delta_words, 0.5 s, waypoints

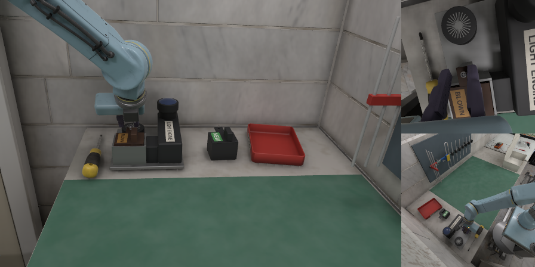R -143 350 731, -6 87 49, 99 -1 13, 23. Base. Camera 433, 2 45 89, 100 -5 0

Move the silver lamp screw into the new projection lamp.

R left 3 down 4 near 1 tipaway 0 close 17
